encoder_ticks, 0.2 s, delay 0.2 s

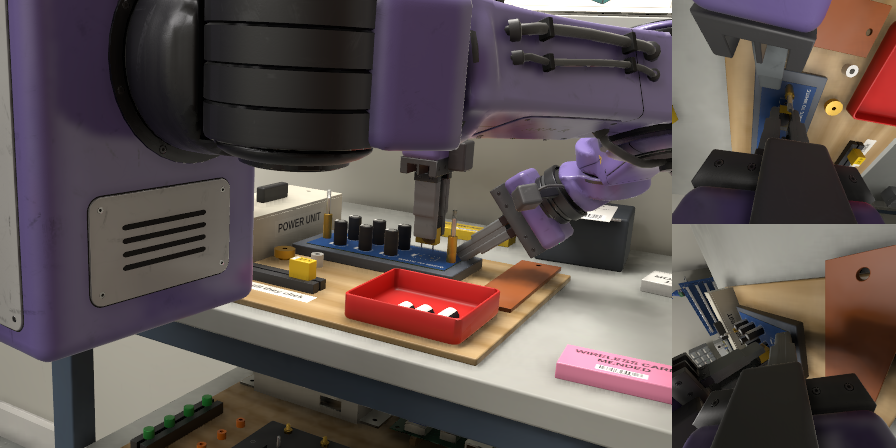R joints 89 30 70 58 -3 -74 19, 615 -84 37, -8 78 -63, 7 -62 -78, 0. L joints 107 -7 55 51 -27 -88 -10, 584 -41 64, 1 0 -100, -99 -11 -1, 15. Torso joints 680. Base. Camera -258 -519 288, 78 58 -23, 61 -79 5
3066,2385,2840,2710,2009,1203,2265,0,3269,1963,2673,2630,1745,1044,1936,15,680,0,0,2048

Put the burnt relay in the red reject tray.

3055,2373,2832,2698,1997,1212,2257,0,3266,1958,2674,2613,1755,1029,1933,0,679,0,0,2048
